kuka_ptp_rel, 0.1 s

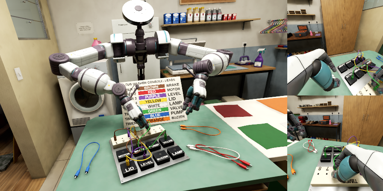R joints 102 49 -109 113 34 -36 106, 690 -52 71, 0 52 -86, 100 -1 -1, 0, tips 21 47 153, 24 73 155, 9 56 79. L joints 84 57 -71 108 61 -48 65, 748 152 176, 1 -50 -87, -100 0 -1, 14, tips 22 -34 153, 23 -82 155, 9 -54 92. Torso joints 512. Base. Camera 1442 -127 536, -93 8 -35, 11 99 -7

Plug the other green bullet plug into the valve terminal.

R: PTP_REL {A1 0.43, A2 -0.11, A3 -0.73, A4 -0.11, A5 -0.37, A6 0.35, A7 0.60}
L: GRIP(14.1)
